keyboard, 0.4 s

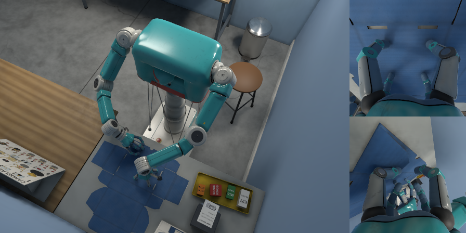R -163 1390 477, 69 64 -32, 58 -77 -28, 40, tips 0 -26 123, 27 0 123, 0 28 123, -27 0 123. L -124 1421 331, 0 100 1, 33 0 -94, 96, tips 0 55 123, 55 0 123, 0 -55 123, -56 0 123. Base. Camera 1435, 2 90 44, 100 -2 0

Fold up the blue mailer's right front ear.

R> d2 f5 index -1 0 0 ring 1 0 0 L> x1 ring 1 0 0
